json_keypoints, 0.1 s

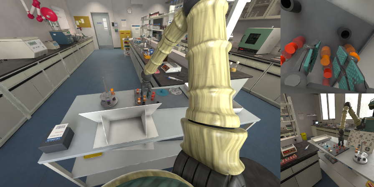R 643 -505 69, 6 -3 -100, 40 91 0, 41. Base. Head -37 36. Camera 120 -54 607, 65 -49 -59, -60 -80 0
{"arm": {"points": [635.3, -501.5, 188.5, 630.5, -533.2, 68.9, 655.4, -476.9, 68.8]}, "base": [0.0, 0.0, 0.000], "head": [-0.646, 0.627]}

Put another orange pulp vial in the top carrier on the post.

{"arm": {"points": [636.0, -501.3, 170.0, 631.4, -532.9, 50.3, 656.2, -476.7, 50.2]}, "base": [0.1, 0.0, 0.000]}
